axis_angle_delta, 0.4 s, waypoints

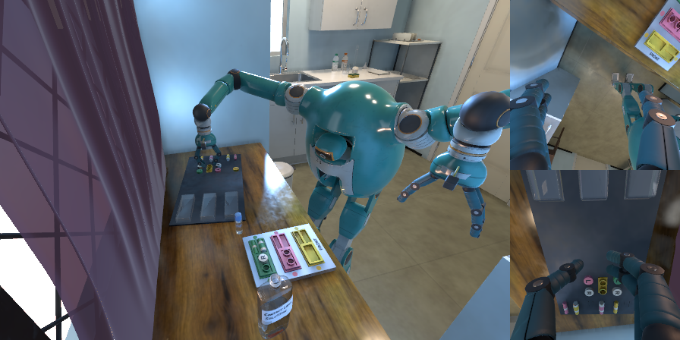R 435 -430 131, 0 1 -100, 80 -60 -1, 33, tips 0 -26 146, 12 24 147, -12 24 147. L 341 398 303, 0 0 -100, 0 -100 0, 126, tips 0 75 145, 12 -74 147, -12 -74 147. Base. Camera 935 433 689, -57 -63 -53, -73 68 -2

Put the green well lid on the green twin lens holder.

right position: -1.7 -12.6 -4.0; rotation: -0.18 0.00 -0.98 1.8; gripper: 3.3; thumb: 0.0 0.0 0.0; index: 0.0 0.0 0.0; middle: 0.0 0.0 0.0
left position: 0.0 0.0 0.0; rotation: 0.86 0.50 0.08 0.1
